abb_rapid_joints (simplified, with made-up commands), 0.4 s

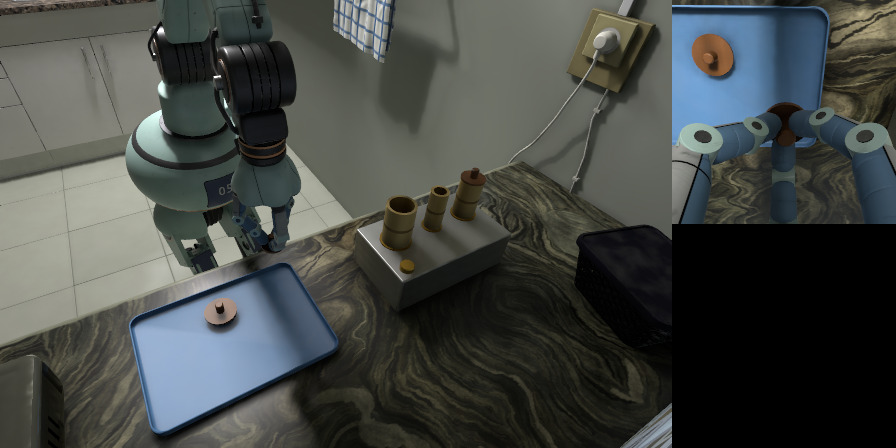R joints 22 21 101 3 52 -65, 442 -184 1018, -1 -1 -100, 76 65 -1, 8, tips 0 -11 146, 12 6 146, -11 6 146. Torso joints 290. Camera 806 -469 1453, -47 58 -67, 75 66 3
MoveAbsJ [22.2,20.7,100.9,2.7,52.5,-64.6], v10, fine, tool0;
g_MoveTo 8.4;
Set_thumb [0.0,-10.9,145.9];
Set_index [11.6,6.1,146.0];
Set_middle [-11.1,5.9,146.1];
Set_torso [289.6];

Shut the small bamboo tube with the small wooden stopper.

MoveAbsJ [11.3,20.0,95.1,1.5,58.7,-52.9], v300, fine, tool0;
g_MoveTo 0.0;
Set_thumb [0.0,-1.0,140.9];
Set_index [-1.6,-1.0,138.0];
Set_middle [2.0,-1.4,138.2];
